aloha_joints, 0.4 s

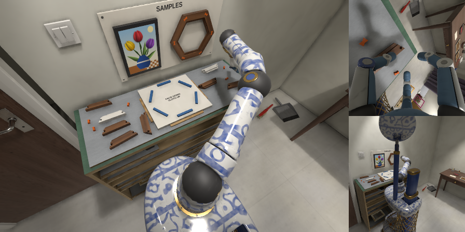R joints 68 66 64 55 -94 85 137, 451 -567 121, -20 -58 -79, -85 -30 44, 54, tips 0 -35 147, 30 18 147, -30 18 147. Torso joints 505. Base. Head -28 54. Camera 5 116 660, 52 -28 -81, -47 -88 0
[1.189, 1.154, 1.125, 0.957, -1.644, 1.484, 2.394, 0.38, 0.000, -0.035, 0.147, 0.030, 0.018, 0.147, -0.030, 0.018, 0.147, 0.505, 0.000, 0.000, 0.000, -0.485, 0.939]

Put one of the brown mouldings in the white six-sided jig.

[1.162, 1.223, 1.116, 0.936, -1.688, 1.461, 2.424, 0.38, 0.000, -0.035, 0.147, 0.030, 0.017, 0.147, -0.030, 0.017, 0.147, 0.505, 0.000, 0.000, 0.000, -0.485, 0.938]
